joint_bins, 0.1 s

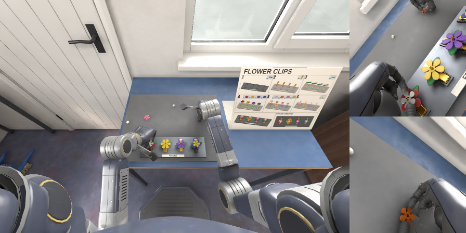R joints -9 15 -5 92 -13 -72 23, 530 -135 5, 1 0 -100, 99 -15 1, 14, tips 17 25 107, 17 65 108, 6 43 74, -10 40 66, -21 39 60. L joints 37 -21 -41 126 2 -76 -25, 352 112 36, 0 0 -100, -92 38 0, 14, tips 18 -27 107, 18 -65 108, 7 -45 62, -10 -42 56, -22 -42 51. Torso joints 539. Base. Head 0 56. Camera 103 0 628, 56 0 -83, 0 -100 0

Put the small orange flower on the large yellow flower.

128 128 128 128 128 128 128 34 128 130 128 129 126 128 128 128 128 128 128 128 128 128 127 128 128 128 128 128 128 128 0 128 128 128 128 128 128 128 128 128 128 128 128 128 128 128 128 128 128 128 128 128
